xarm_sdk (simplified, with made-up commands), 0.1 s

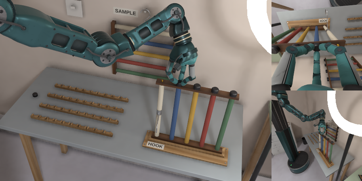R 617 -140 1071, 1 1 -100, -6 100 1, 15, tips 0 -16 152, 14 8 152, -14 8 152. Base. Camera -49 -744 1759, 47 61 -64, 80 -59 2
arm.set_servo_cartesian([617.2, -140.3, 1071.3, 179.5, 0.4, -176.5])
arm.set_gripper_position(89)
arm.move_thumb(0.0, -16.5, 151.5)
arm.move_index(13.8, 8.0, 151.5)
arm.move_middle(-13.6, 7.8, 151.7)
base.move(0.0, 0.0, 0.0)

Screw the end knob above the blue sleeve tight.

arm.set_servo_cartesian([617.1, -140.4, 1069.2, 179.8, 0.0, -203.0])
arm.set_gripper_position(3)
arm.move_thumb(0.0, -13.3, 150.3)
arm.move_index(7.9, 4.6, 148.5)
arm.move_middle(-8.3, 4.7, 149.5)
base.move(-0.1, 0.0, 0.0)
